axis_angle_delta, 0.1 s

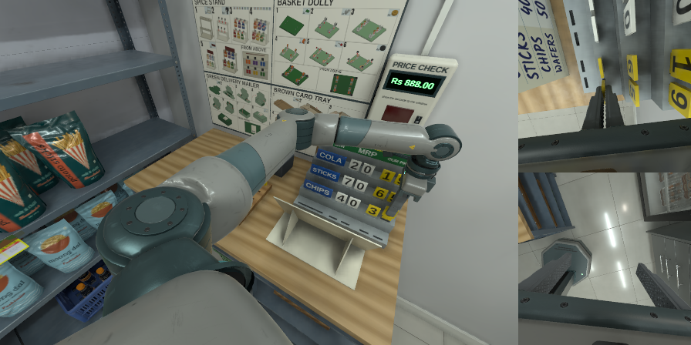R 457 -392 350, 0 0 -100, 0 -100 0, 128. L 681 188 121, 0 0 -100, 91 41 0, 5. Base. Head 57 41. Camera 101 70 640, 41 64 -65, 84 -54 0

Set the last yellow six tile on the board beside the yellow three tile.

right position: 0.0 0.0 0.0; rotation: -0.68 -0.73 -0.04 0.1
left position: 0.0 0.0 -0.6; gripper: 0.0
base: 0.0 0.0 0.0
